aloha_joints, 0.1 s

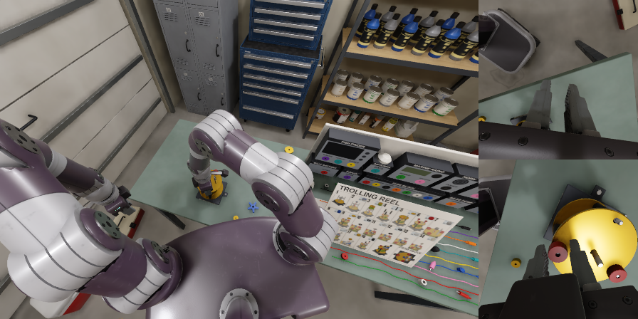R joints -38 39 32 88 1 20 -58, 365 55 137, 0 1 -100, 100 10 0, 32. L joints 32 13 30 119 0 18 -91, 305 341 240, 0 0 -100, 87 50 0, 22. Torso joints 899. Base. Camera 10 -13 901, 53 -12 -84, -22 -98 0
[0.554, 0.222, 0.517, 2.085, -0.009, 0.311, -1.595, 0.23, -0.671, 0.681, 0.566, 1.542, 0.016, 0.345, -1.015, 0.34, 0.899, 0.000, 0.000, 0.000]

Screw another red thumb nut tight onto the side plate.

[0.554, 0.222, 0.517, 2.085, -0.009, 0.311, -1.596, 0.23, -0.671, 0.676, 0.571, 1.542, 0.010, 0.340, -1.506, 0.34, 0.899, 0.000, 0.000, 0.000]
